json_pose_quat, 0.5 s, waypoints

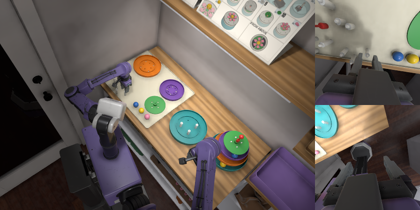R 370 -207 366, 0 0 -100, 0 -100 0, 94. L 298 504 77, 0 0 -100, 26 -97 0, 31. Base. Camera 5 -383 1367, 29 45 -84, 90 -43 8
{"right": {"position": [0.370, -0.207, 0.366], "rotation": [0.001, -1.000, 0.000, 0.000], "gripper": 0.094}, "left": {"position": [0.298, 0.504, 0.077], "rotation": [0.001, -0.991, -0.132, -0.002], "gripper": 0.031}, "base": [0.000, 0.000, 0.000]}

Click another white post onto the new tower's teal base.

{"right": {"position": [0.370, -0.206, 0.366]}, "left": {"position": [0.299, 0.505, 0.032]}}
